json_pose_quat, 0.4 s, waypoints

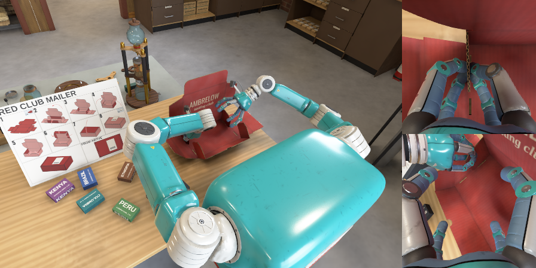R 481 -171 143, 15 79 -60, 8 -61 -79, 106, tips 0 -59 123, 60 0 123, 0 60 123, -60 0 123. L 538 -16 53, 55 1 -83, 58 -72 38, 0, tips 0 6 122, 9 0 121, 0 -7 123, -7 0 123. Base. Camera -119 420 861, 55 -43 -71, -55 -83 8
{"right": {"position": [0.481, -0.171, 0.143], "rotation": [0.442, -0.893, -0.004, -0.085], "gripper": 0.106, "thumb": [0.000, -0.059, 0.123], "index": [0.060, 0.000, 0.123], "middle": [0.000, 0.060, 0.123], "ring": [-0.060, 0.000, 0.123]}, "left": {"position": [0.538, -0.016, 0.053], "rotation": [0.105, 0.888, 0.358, 0.270], "gripper": 0.000, "thumb": [0.000, 0.006, 0.122], "index": [0.009, 0.000, 0.121], "middle": [0.000, -0.007, 0.123], "ring": [-0.007, 0.000, 0.123]}, "base": [0.000, 0.000, 0.000]}

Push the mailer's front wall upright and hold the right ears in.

{"right": {"position": [0.469, -0.194, 0.159], "rotation": [0.472, -0.863, -0.119, -0.140], "thumb": [0.000, -0.060, 0.123], "ring": [-0.059, 0.000, 0.123]}, "left": {"position": [0.538, -0.016, 0.046], "rotation": [0.102, 0.890, 0.357, 0.264], "thumb": [0.000, -0.016, 0.107], "index": [-0.016, 0.002, 0.103], "middle": [-0.001, 0.024, 0.096], "ring": [0.023, 0.001, 0.096]}}
